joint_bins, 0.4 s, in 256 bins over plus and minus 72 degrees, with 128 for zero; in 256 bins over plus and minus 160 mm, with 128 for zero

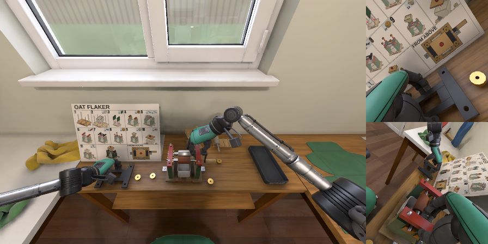R joints 40 37 -42 105 78 -80 -43, 418 -64 143, 0 0 -100, 0 100 0, 15, tips 15 32 124, 24 61 125, 7 61 126, -10 40 60, -21 39 54. L joints 43 85 -83 122 13 -38 79, 378 318 21, 3 -1 -100, -100 0 -3, 48, tips 15 -15 124, 24 -78 125, 6 -79 125, -10 -43 56, -22 -42 51. Torso joints 320. Head 0 38. Camera 110 0 584, 75 0 -66, 0 -100 0

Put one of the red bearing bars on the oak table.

132 132 133 133 134 122 131 0 129 128 128 128 128 128 128 128 128 128 129 126 127 129 126 128 128 128 128 128 128 128 90 128 128 128 128 128 128 128 128 128 128 128 128 128 128 128 128 128 128
